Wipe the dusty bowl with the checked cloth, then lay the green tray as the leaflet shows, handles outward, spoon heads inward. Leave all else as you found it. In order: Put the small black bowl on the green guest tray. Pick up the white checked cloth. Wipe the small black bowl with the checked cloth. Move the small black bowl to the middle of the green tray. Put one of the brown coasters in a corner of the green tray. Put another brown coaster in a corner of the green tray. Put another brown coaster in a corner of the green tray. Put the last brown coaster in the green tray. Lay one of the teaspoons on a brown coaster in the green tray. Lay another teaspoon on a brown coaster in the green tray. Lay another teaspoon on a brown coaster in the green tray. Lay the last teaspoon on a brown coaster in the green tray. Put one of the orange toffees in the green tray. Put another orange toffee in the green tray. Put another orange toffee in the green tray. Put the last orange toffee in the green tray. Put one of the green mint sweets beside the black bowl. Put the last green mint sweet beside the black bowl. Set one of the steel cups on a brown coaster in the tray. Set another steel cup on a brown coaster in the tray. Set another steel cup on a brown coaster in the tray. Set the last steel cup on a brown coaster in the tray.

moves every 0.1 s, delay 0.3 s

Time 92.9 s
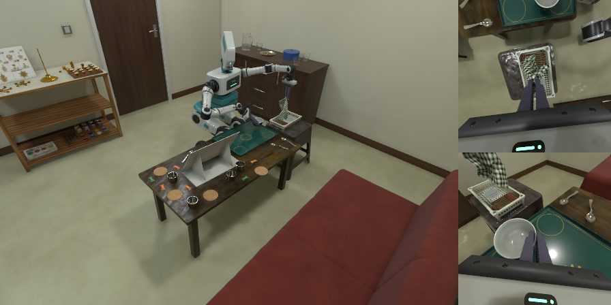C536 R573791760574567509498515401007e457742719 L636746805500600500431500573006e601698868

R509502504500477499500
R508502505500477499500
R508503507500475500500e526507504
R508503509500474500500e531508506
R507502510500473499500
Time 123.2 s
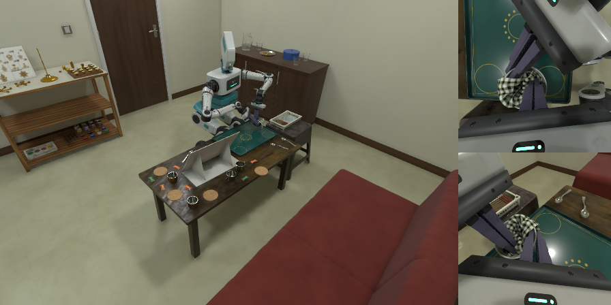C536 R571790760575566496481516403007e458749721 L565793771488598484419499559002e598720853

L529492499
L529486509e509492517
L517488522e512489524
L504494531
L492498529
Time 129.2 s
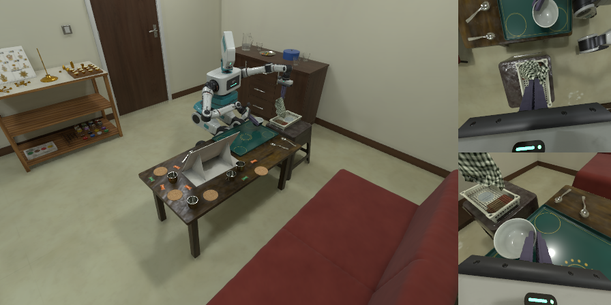C536 R571790760575566496481516403007e458749721 L631745802498600499430499571002e600698868

L506501503
hold
hold
hold
hold
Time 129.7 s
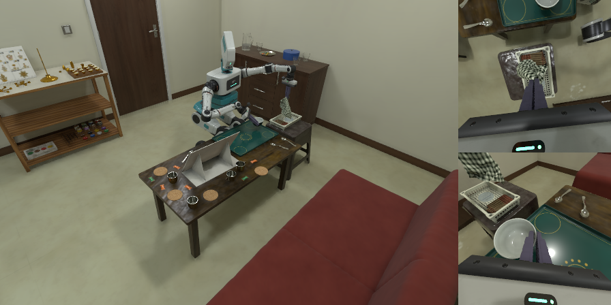C536 R571790760575566496481516403007e458749721 L637746805500600500431500572002e600698868

hold
hold
hold
hold
hold
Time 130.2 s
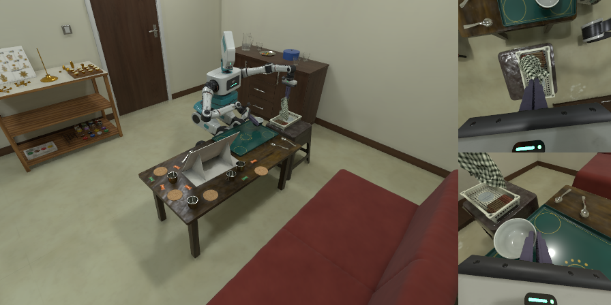C536 R571790760575566496481516403007e458749721 L636746805500600500431500572002e600698868

hold
hold
hold
hold
hold
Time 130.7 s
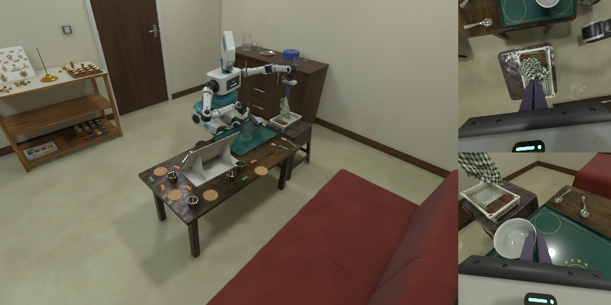C536 R571790760575566496481516403007e458749721 L636746805500600500431500572002e600698868

hold
hold
hold
hold
hold
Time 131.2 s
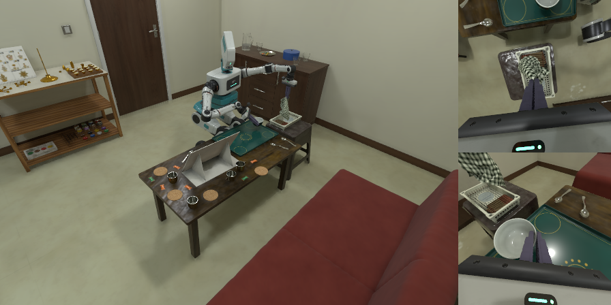C536 R571790760575566496481516403007e458749721 L636746805500600500431500572002e600698868

hold
hold
hold
hold
hold
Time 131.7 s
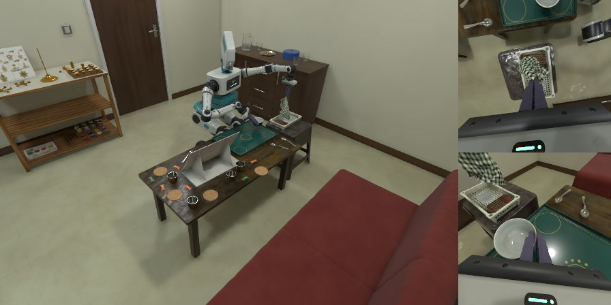C536 R571790760575566496481516403007e458749721 L636746805500600500431500572002e600698868

hold
hold
hold
hold
hold
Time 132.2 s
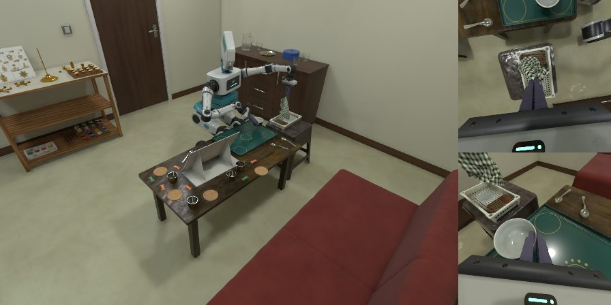C536 R571790760575566496481516403007e458749721 L636746805500600500431500572002e600698868

hold
hold
hold
hold
hold
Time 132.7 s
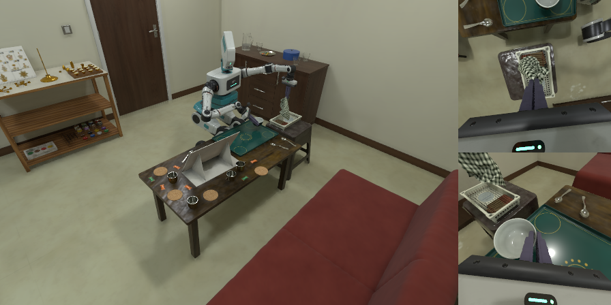C536 R571790760575566496481516403007e458749721 L636746805500600500431500572002e600698868

hold
hold
hold
R492499489 L500518500
R483499477 L500537501
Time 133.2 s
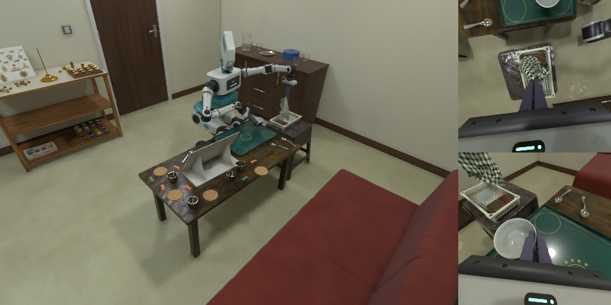C536 R571790760575566496481516403007e458749721 L636746805500600500431500572002e600698868

R480500473 L501544502
R480500473 L501542502
R481499473 L500542502e505516510
R481499473 L500542502e504516508
R481500472 L500540502
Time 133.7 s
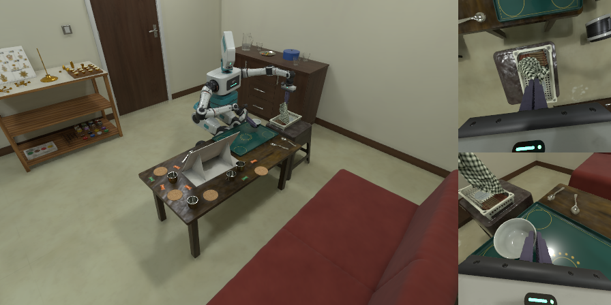C536 R563790749575566496481516403007e444742720 L637763806500600500431500572002e604707872

R481500472 L500540501
R481499473 L499535500
R480500473 L499530500
R481500473 L498525499
R482501475 L498522498
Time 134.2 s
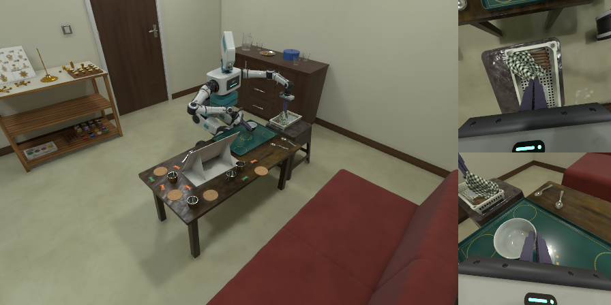C536 R552790734575566496481516403007e428732723 L637785806500600500431500572002e605717874

R485505480 L497521497
R489510486 L497519497
R494514492 L498511499
R498516497
R500514500 L500500500
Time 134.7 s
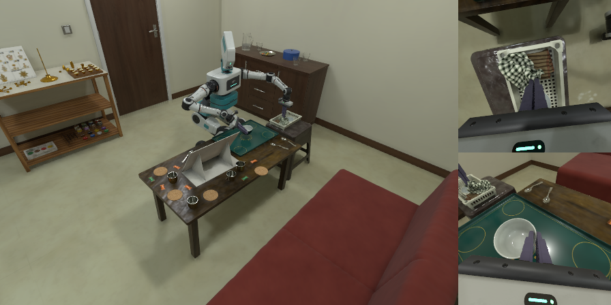C536 R543792722575566496481516403007e420726726 L635798805500600500431500572002e605723874

R500510500 L500500499500501500500
R500505500
R500502500500500500521 L500500500500500500540
L500500500500500500540
L500500500500500500540e500496500
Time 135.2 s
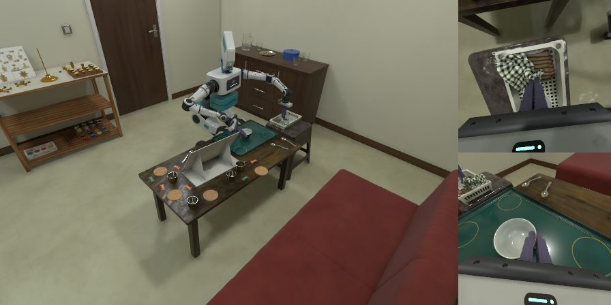C536 R542798721575566496481516403007e421727726 L635799805500600500431500573002e605724874

L500500500500500500540
L500499500500500500540
L500500500500500500523
R500500501 L500500500
hold
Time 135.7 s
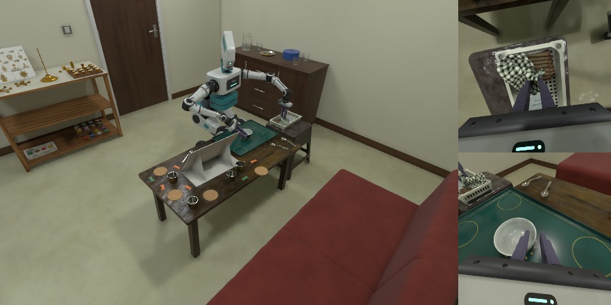C536 R542798721575566496481516403028e421727726 L635799805500600500431500573045e605723874

hold
hold
R500482499 L500482500
R500463499 L500463500
R499455500 L500455501
R500459501500500500540 L499459502
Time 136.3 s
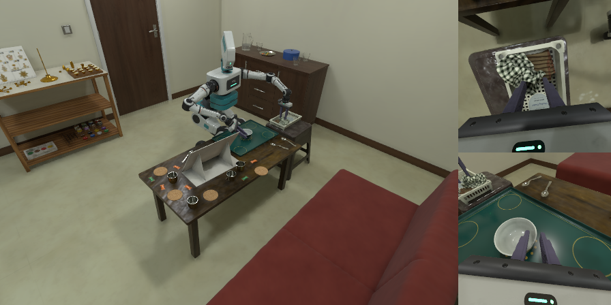C536 R542798722575566496481516403028e421726726 L635798805500600500431500573045e605722874

R500469500500500500540 L495464508500497501500
R500482500500500500540 L491470515499493502500e501483521
R501492500500500500540 L485478525498489502500
R501497500500500500540 L480484533497485503500
R501499500500500500540 L477488536496482504500
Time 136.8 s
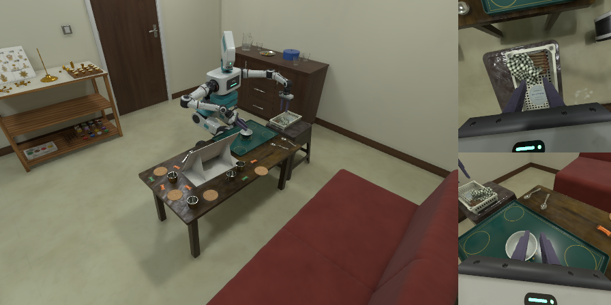C536 R542777721575566495480516403028e417722728 L634776807500600499429500570045e606712879

R500500500500500500540 L476489538496482504500
R500500499500500500540 L476489538496482503500
R500500500500500500540 L477489538496482503500
R500500500500500500540 L477490538496482503500e484499549
R500500500500500500540 L477490539496483503500
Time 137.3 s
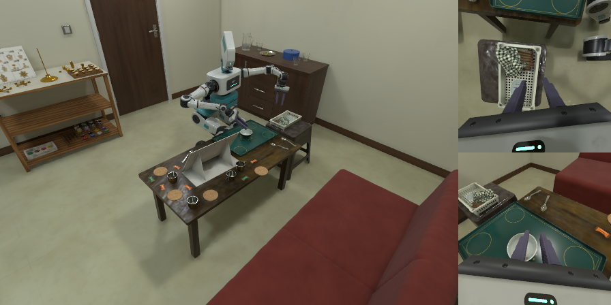C536 R542776721575566496481516403060e417722728 L621767828497599490409501542045e605711907

R500500500500500500530 L477489539496483502500
L477489538496482502500
L478489537496483501500
L480490535496484501500
L483492530496486501500
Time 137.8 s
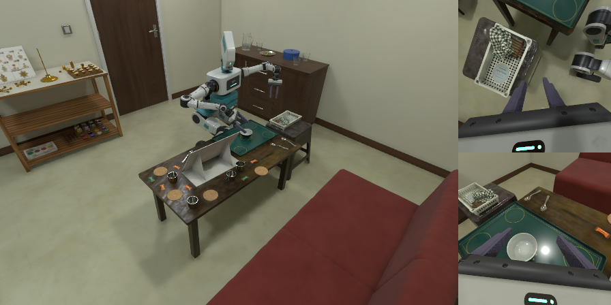C536 R542776721575566496481516403124e417722728 L610762848498598481401501513045e594713934

L487494524497489501500
L491495516499493501500
L495497509500496501500
L498499504
hold
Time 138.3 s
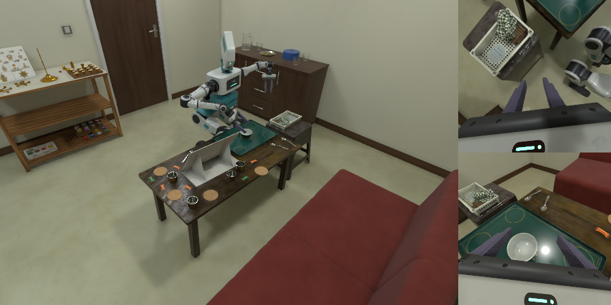C536 R542776721575566496481516403124e417722728 L601757865504597474401500486045e580718950

L500500500500500500500
hold
hold
B500500504
B500500511
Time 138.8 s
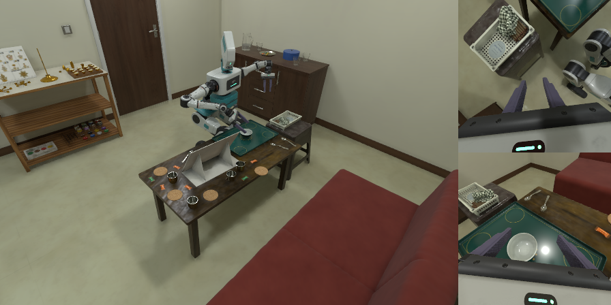C536 R542776721575566496481516403124e417722728 L600756866504597474401500485045e579718951

B500500518
B500500525
B500500533
L500500501 B500500540
B500500546
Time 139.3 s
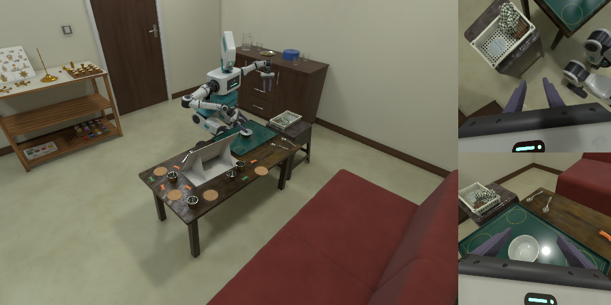C536 R549776725575566500486516402124e424722724 L599756872505597475402500480045e574718955

R501500500 B500500552
B500500558
B500500563
R500500501 L499500500500499500500 B500500567
B500500571
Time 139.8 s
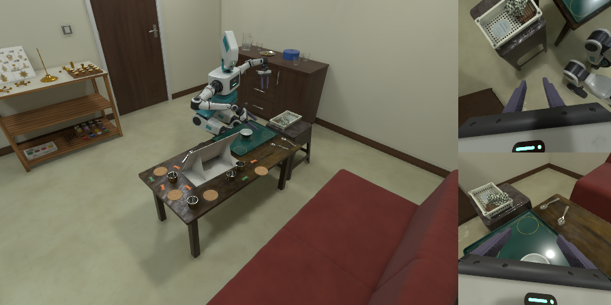C536 R569776737574566512502516401124e448722715 L594756891509597476407500464045e552719970

L500500501 B500500575
B500500578
B500500579
B500500581
B500500582
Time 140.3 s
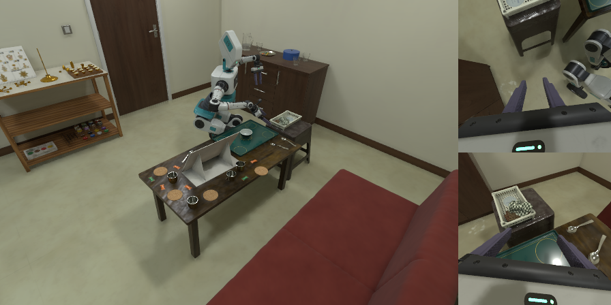C536 R596776764568566532528516405124e487722711 L579756919516597479420500439045e515719985

B500500582
B500500580
B500500579
B500500577
B500500575
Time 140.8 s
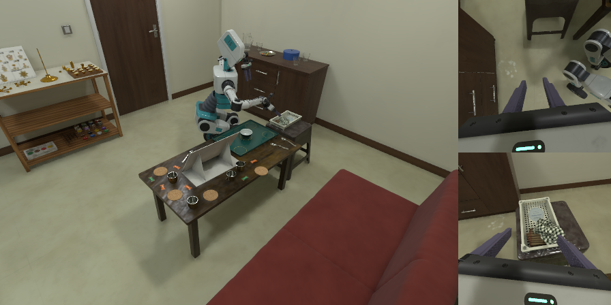C536 R617776803555566551556516419124e530722718 L552756945521597485443500418045e472719988

B500500571
B500500567
B500500563
B500500558
B500500552
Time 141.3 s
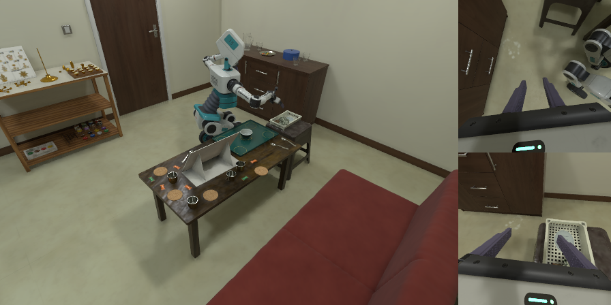C536 R624776843538566565577516438124e565722737 L522756960525597492469500405045e433719979

R500500499 L501500500 B500500545
B500500539
B500500532
B500500525
B500500518
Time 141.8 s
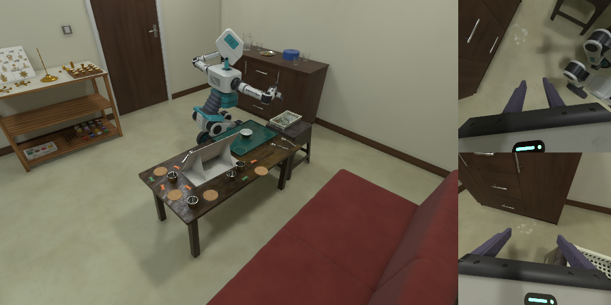C536 R623776872524566571588516455124e585722754 L499756966526597497489500401045e410719967

R501500499 L501500499500501500500 B500500511
B499500504
B496500500
B490500499
B483500500
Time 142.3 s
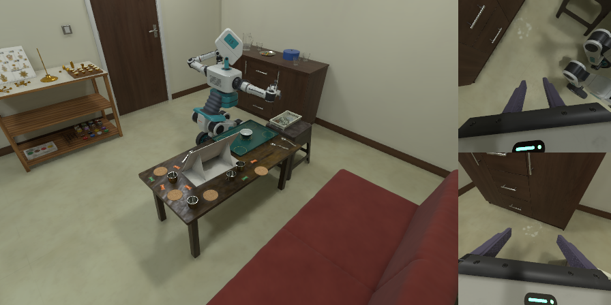C536 R621776882519566573591516462124e590722760 L490756967526597499496500400045e403719962

B477500500
B471500501
B466500501
B460500500
B455500500
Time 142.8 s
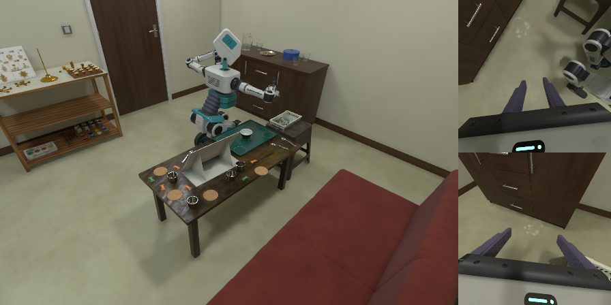C536 R614776875519566573591516462124e583722753 L483757960526597499496500400045e396718955

B450500500
B446500501
B442500501
B439500500
B436500500
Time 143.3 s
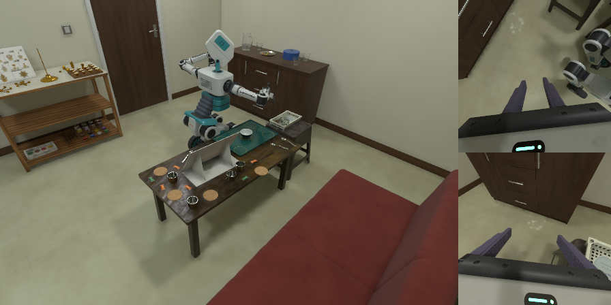C536 R594776857519566573591516462124e564722736 L464756942526597499496500400045e376718938

B433500501
B431500501
B429500500
B429500500
B429500501
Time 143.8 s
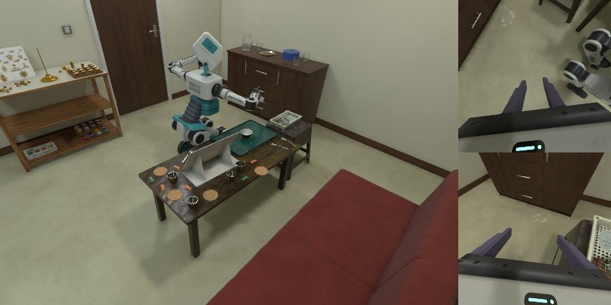C536 R568776833519566573591516462124e537722712 L437756917526597499496500400045e349718913

R500500500 B429500501
B429500501
B430500500
B432500500
B435500500
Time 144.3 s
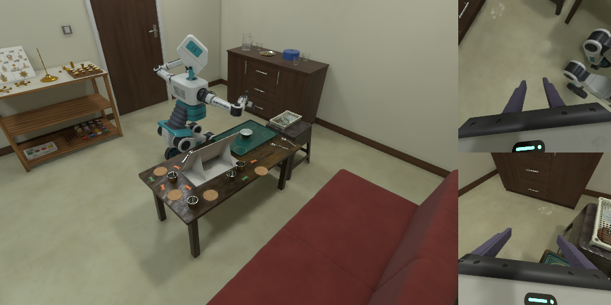C536 R541776809518566573591516463124e508722685 L410756893526597499496500400045e320718886

B438500501
B441500501
B445500501
B450500500
B454500500
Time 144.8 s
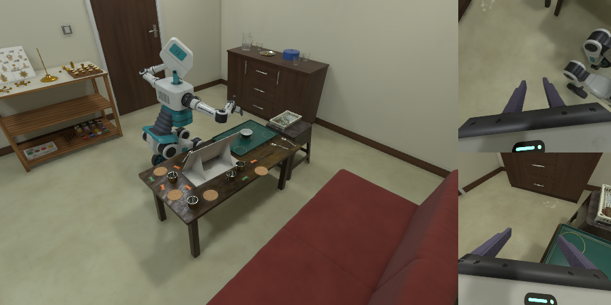C536 R514776784518566573591516463124e482722660 L383756868526597499496500400045e293718861

B459500500
B464500500
B470500500
B476500501
B482500501
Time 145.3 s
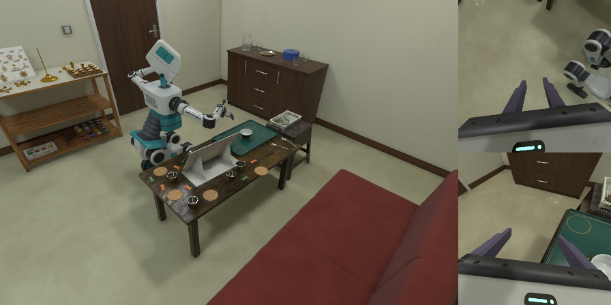C536 R494776765518566573591516463124e464722644 L363756849526597499496500400045e275719844

B489500500
B495500499
B499500494
B500500481
R500500499 L501500500 B500500464
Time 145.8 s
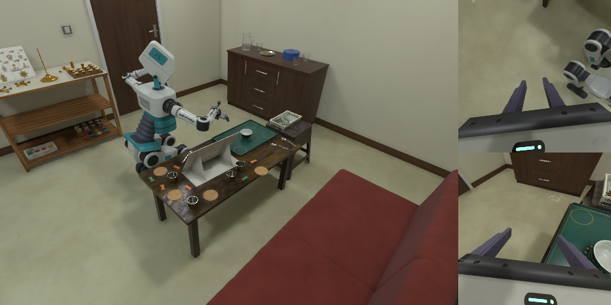C536 R488776760518566573591516463124e458722638 L356756843526597499497500400045e269719838

L501500500 B500500449
R500500499 B500500439
B499500435
L501500500 B499500436
B500500441
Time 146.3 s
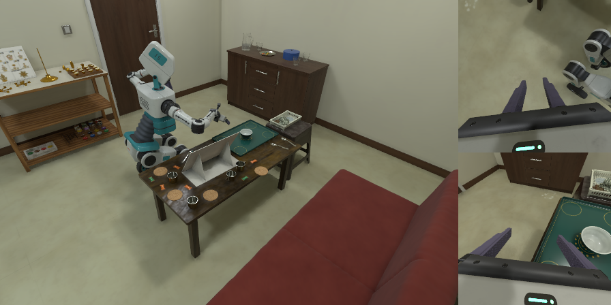C536 R491776738529566569585516449124e443722623 L374756841526597495482500402045e287718850

L500500500 B500500451
B500500466
L499500500 B500500483
R500500501 L499500501
hold
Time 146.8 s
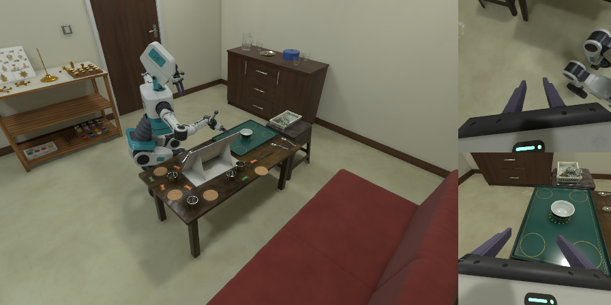C536 R491776711542566562574516434124e420721606 L396756834524597490463500407045e314718860

R500500501
L500500500
hold
hold
R503477483499503500500
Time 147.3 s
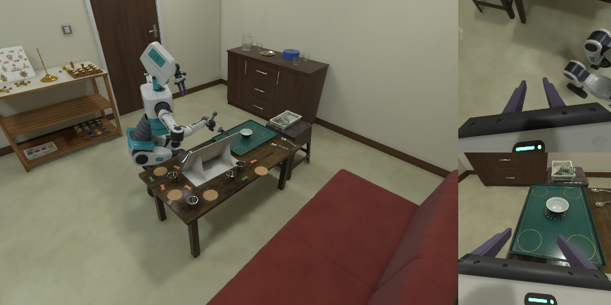C536 R490776709543566562572516433124e420722606 L398756834524597490461500408045e314718860

R506455465498505501500
R506447459497505501500
R506448459497506501500
R505448458498506501500
R505450456498506501500
R507455453497506501500
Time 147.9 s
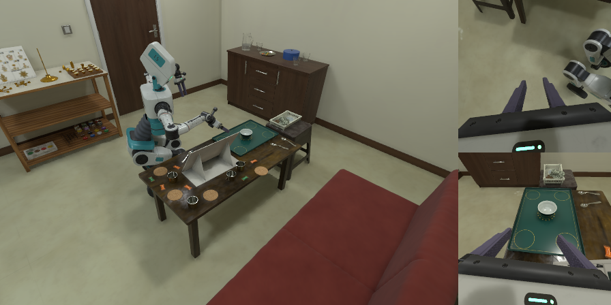C536 R493754692547569555566514426124e408714601 L398757834524597490461500408045e314718860

R510460450497507502500
R514469444497509502500e500502500
R516477439496510502500
R516482436496510502500
R514485435496510503500
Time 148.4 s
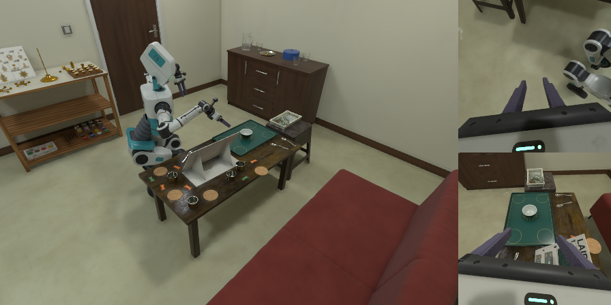C536 R496732669551572547557512419124e402713600 L398756834524597490461500408045e314718860

R513491434496511503500
R513499434496511503500
R515510435496510503500
R517520437496510503500
R517527438496510503500
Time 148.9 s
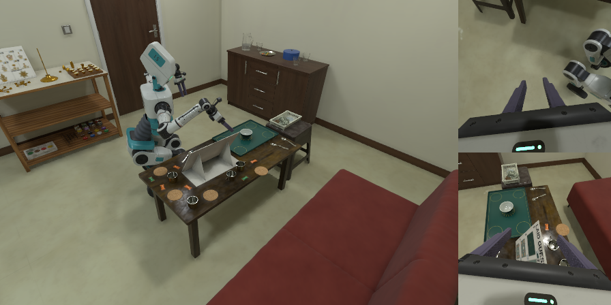C536 R503724634555577532541509409124e403712600 L398757834524597490461500408045e314718860

R515530438496510502500
R511533438496510503500
R506534440497509503500
R497538446497508503500
R486541452496508502500
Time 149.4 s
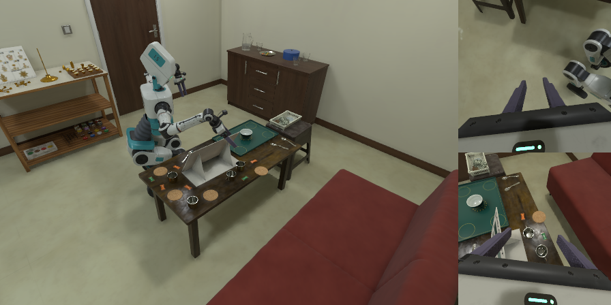C536 R511736600556581519524506403124e407713601 L398756834524597490461500408045e314718860

R474544460497508502500
R466546466498507502500
R462547470498505502500
R460547473499505502500
R459546474499505502500
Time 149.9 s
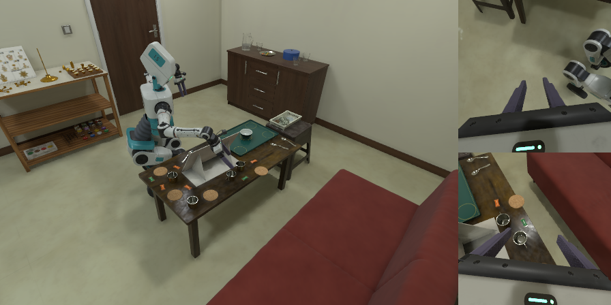C536 R503758574554584507510503400124e397710599 L398756834524597490461500408045e314718860

R460544476499505502500
R466538480499504502500
R473530484499503502500
R481520489
R489511493500501501500
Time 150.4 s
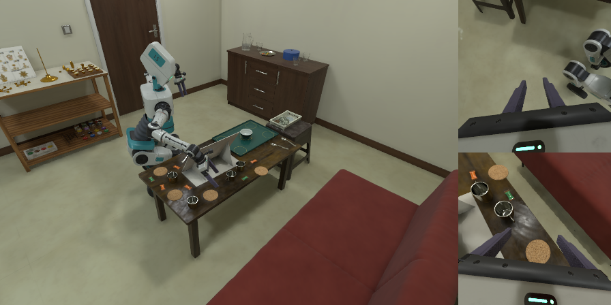C536 R481783560552586501500501400124e382712598 L398756834524597490461500408045e314718860

R495505497500501501500
hold
hold
hold
hold
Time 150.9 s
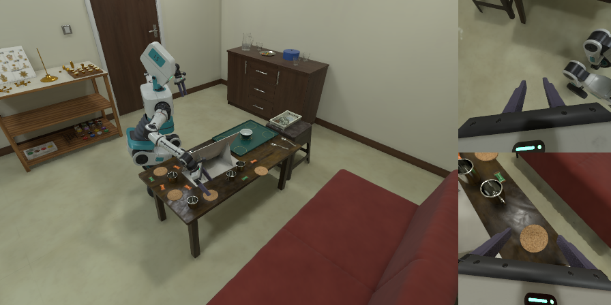C536 R474791556550586499497500400124e380713598 L398756834524597490461500408045e314718860

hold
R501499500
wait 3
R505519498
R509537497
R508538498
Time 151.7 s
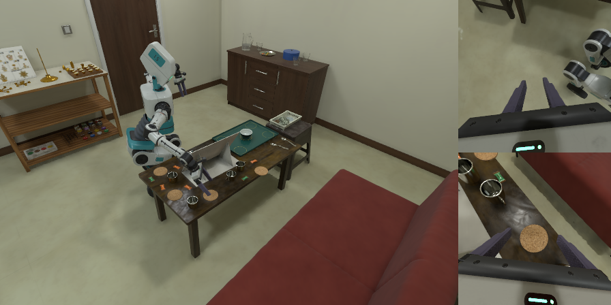C536 R474791556550587499497500400124e381713598 L398756834524597490461500408045e314718860

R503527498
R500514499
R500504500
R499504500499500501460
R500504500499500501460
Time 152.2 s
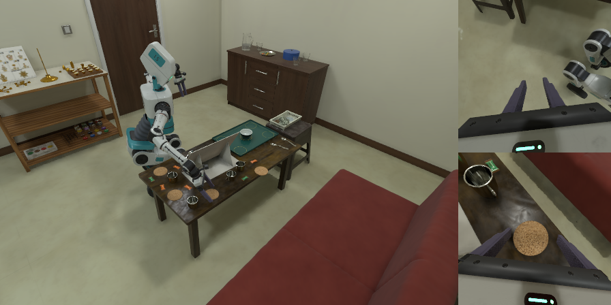C536 R477805555550586499498501400124e387720598 L398756834524597490461500408045e314718860

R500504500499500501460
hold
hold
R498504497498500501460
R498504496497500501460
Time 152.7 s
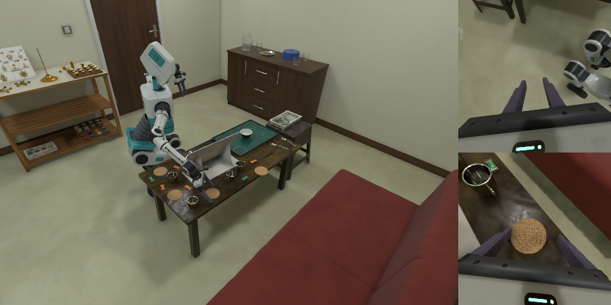C536 R477806556550586501498502400092e388721598 L397757834524597490461500408045e314718860

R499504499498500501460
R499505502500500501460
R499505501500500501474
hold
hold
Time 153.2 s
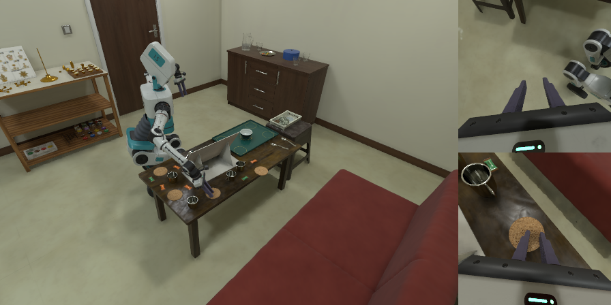C536 R477805554550586499497500400005e387720598 L397757834524596490461500408045e314718860

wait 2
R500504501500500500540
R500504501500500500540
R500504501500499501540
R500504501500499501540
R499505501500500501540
